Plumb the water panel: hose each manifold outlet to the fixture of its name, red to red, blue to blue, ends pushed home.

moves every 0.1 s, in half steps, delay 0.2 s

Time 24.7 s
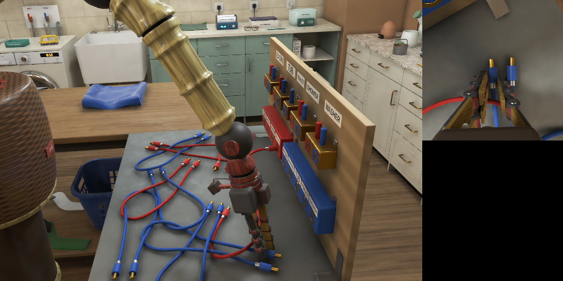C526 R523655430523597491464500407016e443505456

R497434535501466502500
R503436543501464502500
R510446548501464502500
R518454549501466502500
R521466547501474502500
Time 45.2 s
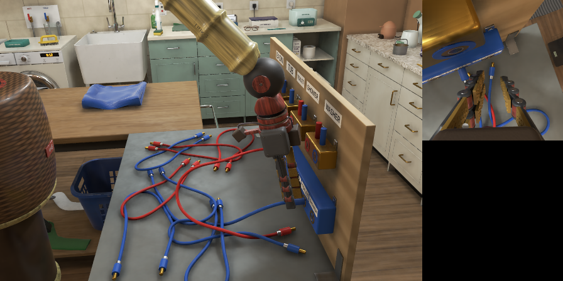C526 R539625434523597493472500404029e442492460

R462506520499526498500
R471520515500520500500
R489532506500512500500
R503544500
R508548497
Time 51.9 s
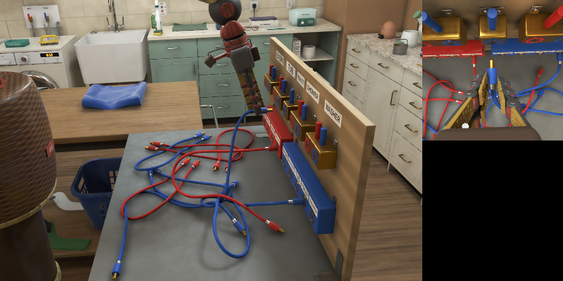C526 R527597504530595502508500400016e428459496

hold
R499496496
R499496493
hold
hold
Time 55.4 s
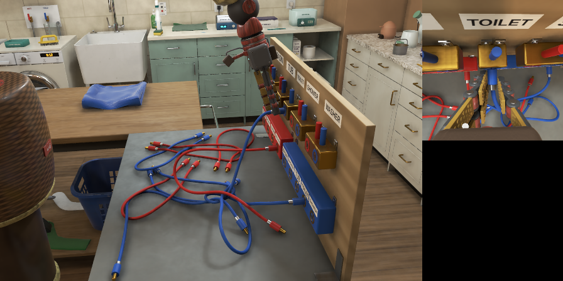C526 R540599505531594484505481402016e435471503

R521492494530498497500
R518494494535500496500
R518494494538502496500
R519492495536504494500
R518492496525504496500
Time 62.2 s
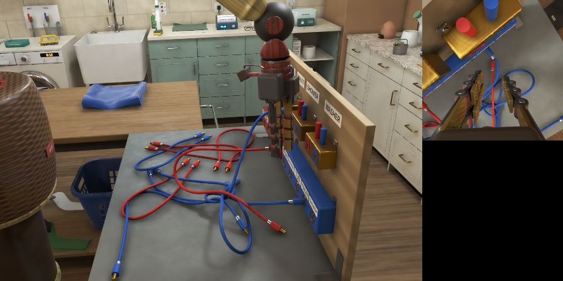C526 R535602454507600495448500415034e440479471

hold
hold
R485498510499502498500
R469498519496506495500
R453500531495508494500
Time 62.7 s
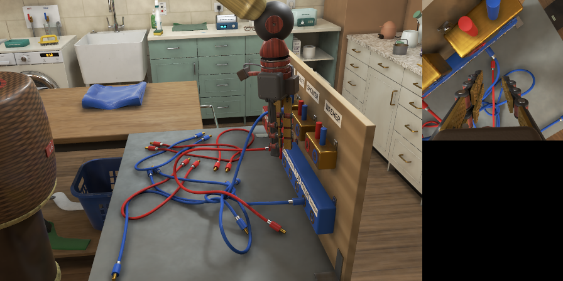C526 R535602455508600495448500415034e439477472

R448502538495510491500
R462520530495508494500
R485534517
R505546506
R512550503
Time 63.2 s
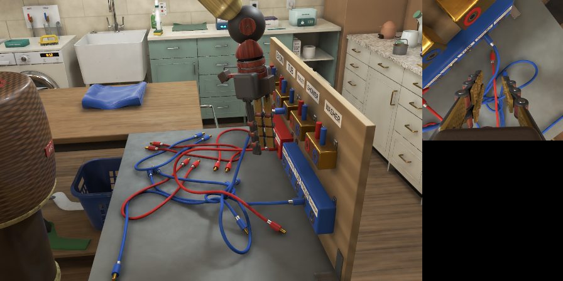C526 R526607462513599491442500418034e436471477

R511550501
R507546502
R505542503
R505544503
R508546504
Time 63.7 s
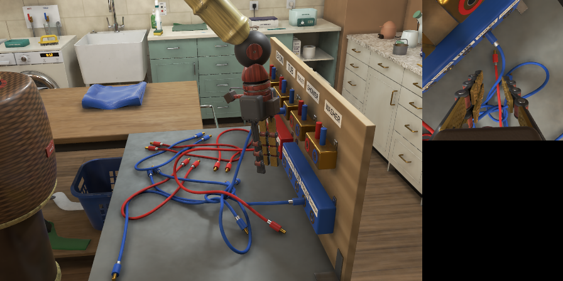C526 R529620462512599491442499418034e441482477

R510548503
R510548503
R508548504
R508546501
R506546498
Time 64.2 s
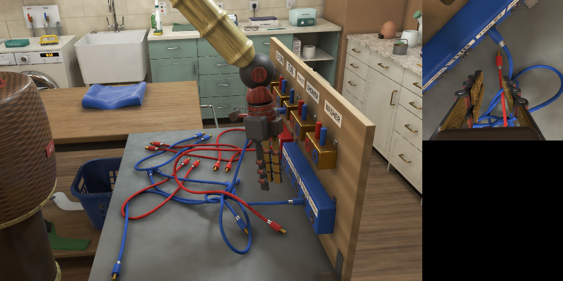C526 R532634463512599491442499418034e445494477

R501544492
R496544485
R491542479
R489540476
R488536479
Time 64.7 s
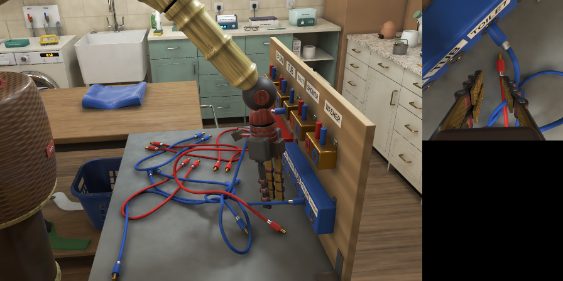C526 R533647460512599491442499418034e447505475

R489534483
R494532489
R498526494
R499520498
R499510498
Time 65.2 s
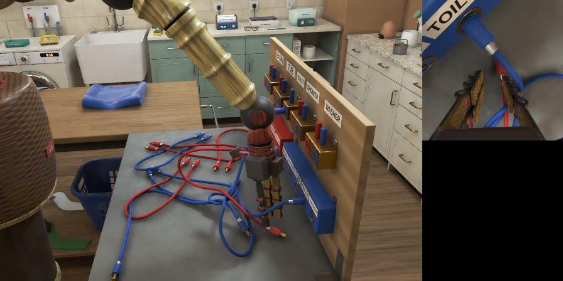C526 R532656457512599491442499418034e448513473

R497506500
hold
hold
hold
hold
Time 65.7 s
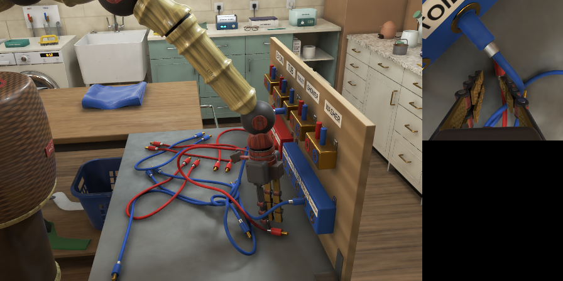C526 R532657456512599490442499418033e448515473

R496502501502500499500
hold
hold
hold
hold
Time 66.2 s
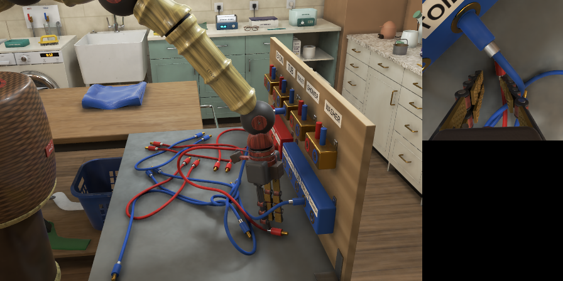C526 R532657456512599490442499418034e448515473

hold
hold
R497498500
R497488500502500499503
R496476498502500499505
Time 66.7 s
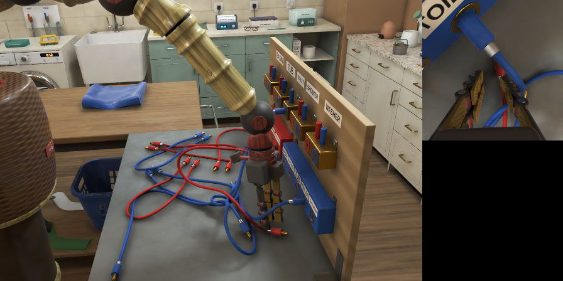C526 R532657456512599491442499418034e448515473

R494470492
R495470484500500500508
R497476480
R497484480
hold
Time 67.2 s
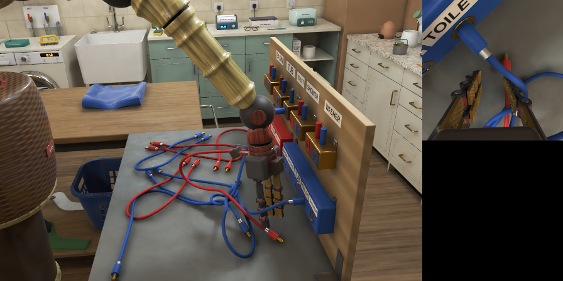C526 R532652454513599491442500419042e448510471

hold
hold
hold
hold
hold
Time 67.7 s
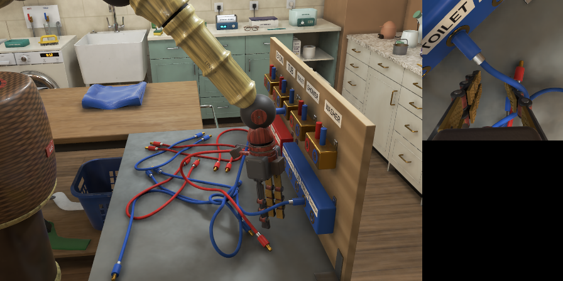C526 R532652452512599491442500419042e447509470

hold
R497496500
hold
hold
R497494502497498502500
R497490510492496503496
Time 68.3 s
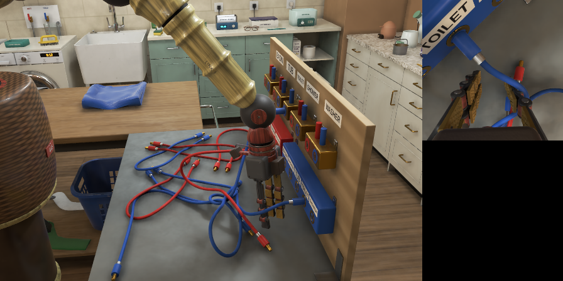C526 R532652452512599491442500419042e447509470

R498484520486490508500
R497478525479486512493
R498476530474486513500
R499476531473486511500
R498476530473486511494
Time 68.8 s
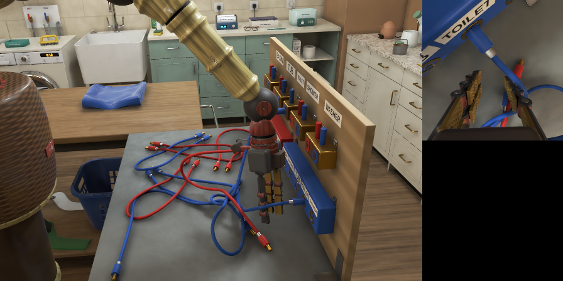C526 R531649456507598480449487415041e449509478

R495478527475486510497
R498482520481488505500
R497486512487492503500
R498490504
hold
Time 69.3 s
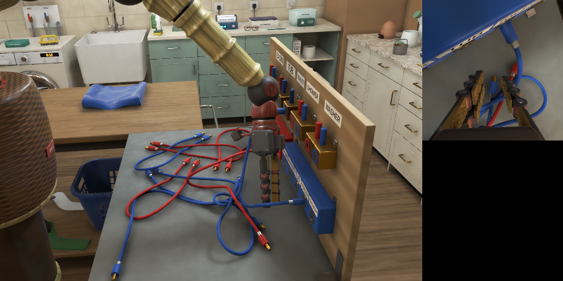C526 R532644463503592461461465415032e449511489

hold
Re513516500
hold
hold
hold
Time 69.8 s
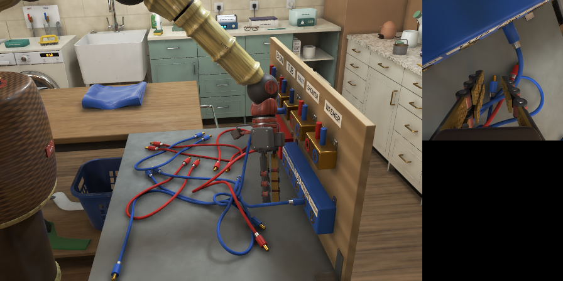C526 R532644463503591460461464415032e450510490

hold
hold
R495496497
R495498497
hold
hold
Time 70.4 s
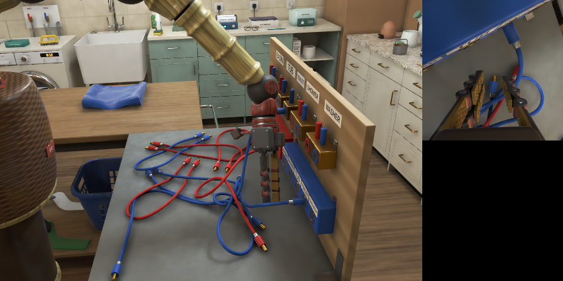C526 R531644463503592460461464415032e450510489

hold
R497488500
R496476501504500499500
R497462502508498497500
R495450504510498497500
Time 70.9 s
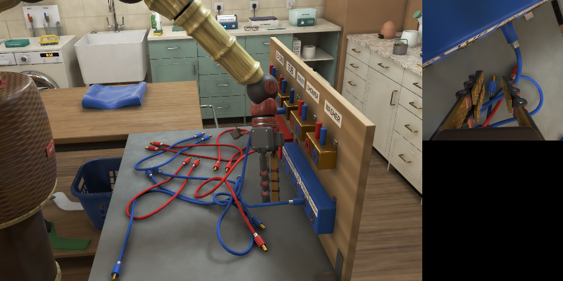C526 R531643463503592461461465415032e449508489

R494444502512502496500
R494442499515506496500
R489450493516512495500
R485462484516518495500
R482478476515524493500
